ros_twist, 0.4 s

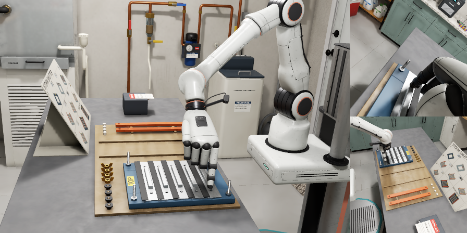R 466 258 54, -1 0 -100, 0 100 0, 90, tips 22 -10 177, 21 138 179, 9 64 89, -14 61 80, -32 60 72. Base. Camera 796 1361 645, -19 -92 -34, -98 18 5

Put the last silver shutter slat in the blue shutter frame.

twist: {linear: {x: 0.006, y: -0.030, z: 0.053}, angular: {x: 0.00, y: 0.00, z: -0.20}}
gripper: {position: 0.066}
thumb: {thumb_x: 0.000, thumb_y: 0.049, thumb_z: 0.008}
index: {index_x: 0.002, index_y: -0.046, index_z: 0.011}
middle: {middle_x: 0.000, middle_y: -0.008, middle_z: 0.022}
ring: {ring_x: -0.002, ring_y: -0.007, ring_z: 0.019}
little: {little_x: 0.006, little_y: -0.007, little_z: 0.016}
cmd_vel: {linear: {x: 0.000, y: 0.000}, angular: {z: 0.000}}
